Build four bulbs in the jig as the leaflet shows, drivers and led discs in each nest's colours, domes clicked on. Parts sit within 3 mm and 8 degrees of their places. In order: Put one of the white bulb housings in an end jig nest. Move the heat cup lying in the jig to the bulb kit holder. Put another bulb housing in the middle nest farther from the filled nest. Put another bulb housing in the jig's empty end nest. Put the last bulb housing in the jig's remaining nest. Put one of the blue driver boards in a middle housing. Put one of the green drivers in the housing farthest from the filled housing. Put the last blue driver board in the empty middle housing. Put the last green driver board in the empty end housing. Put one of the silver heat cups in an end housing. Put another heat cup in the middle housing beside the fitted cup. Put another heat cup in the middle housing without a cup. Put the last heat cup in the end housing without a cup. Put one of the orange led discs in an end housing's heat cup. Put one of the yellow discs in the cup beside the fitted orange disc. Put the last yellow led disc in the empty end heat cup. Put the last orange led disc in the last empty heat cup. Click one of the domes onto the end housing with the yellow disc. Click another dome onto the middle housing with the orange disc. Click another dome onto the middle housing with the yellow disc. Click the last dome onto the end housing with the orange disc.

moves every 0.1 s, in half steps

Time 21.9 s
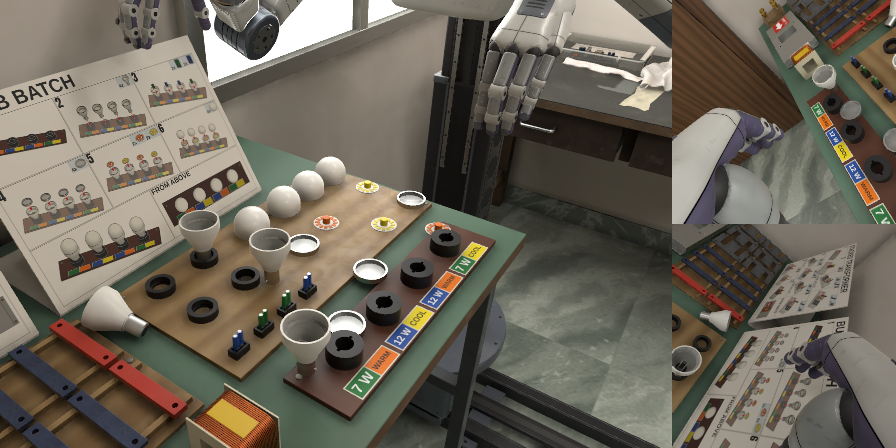C534 R440555460500600500444500417096t515488623i521606624m504606625r487607622l472604602e456571530 L550565417500600500556500583096t515512623i521394624m504394625r488393622l472396602e636558441

hold
R512506500498498500500
R533518500496494501500
R559532500492488503500
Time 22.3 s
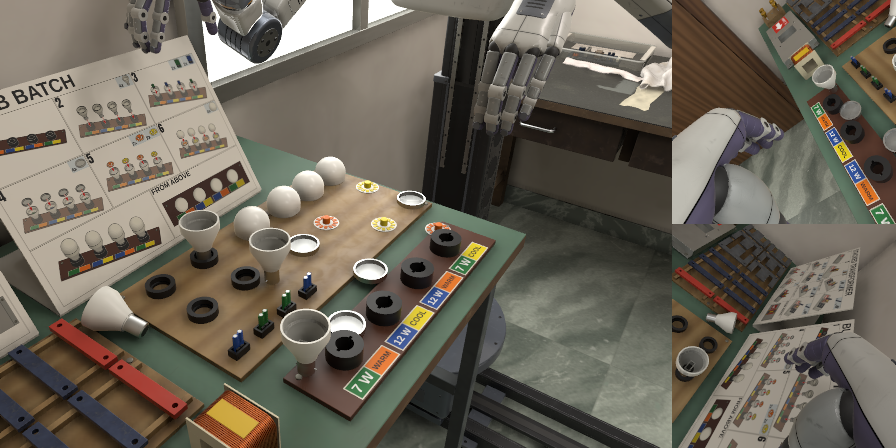C534 R443557460500600499445499416096t515488623i521606624m504606625r487607622l472604602e457573531 L550565417500600500556500583096t515512623i521394624m504394625r488393622l472396602e636558441

R577542498489484504500
R589550498487482504500
R595554499487480504500e521544551
R597554499487480504500e518538554
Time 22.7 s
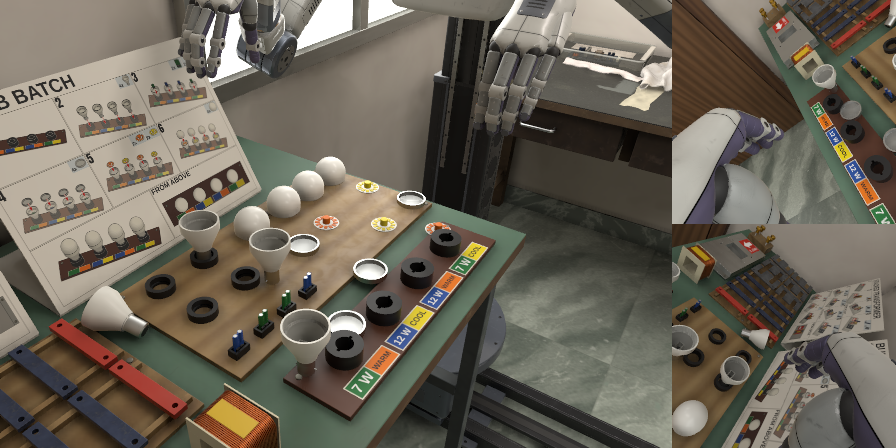C534 R463567459496599489458488410096t515488623i521606624m504606625r487607622l472604602e464583538 L550565417500600500556500583096t515512623i521394624m504394625r488393622l472396602e636558441

R597556499487480504500
R597556499487480504500
R597554497487480504500
R595554497487480504500
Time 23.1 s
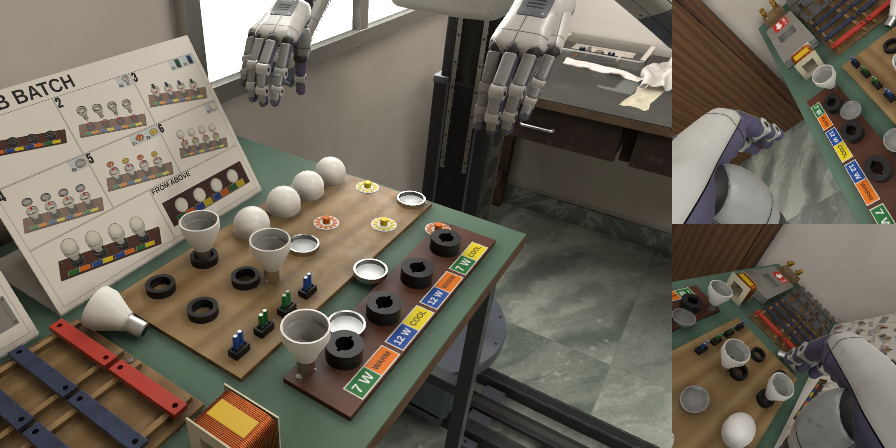C534 R480577458495598480469479407096t515488623i521606624m504606625r487607622l472604602e471592548 L550565417500600500556500583096t515512623i521394624m504394625r488393622l472396602e636558441

R595554499487480504500
R593552500487480504500
R591552500487480504500
R577544498489482504500
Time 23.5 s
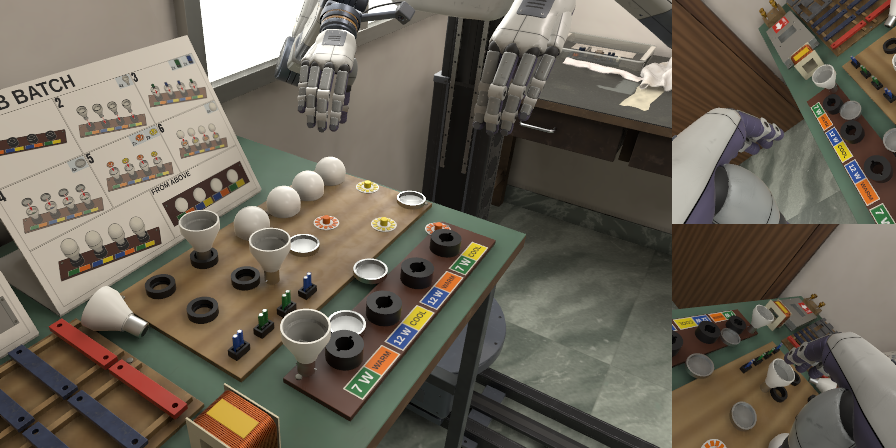C534 R501589458495595469485469406096t515488623i521606624m504606625r487607622l472604602e479598557 L550565417500600500556500583096t515512623i521394624m504394625r488393622l472396602e636558441

R559534500492488501500
R535520500496492501500
R514510500
hold
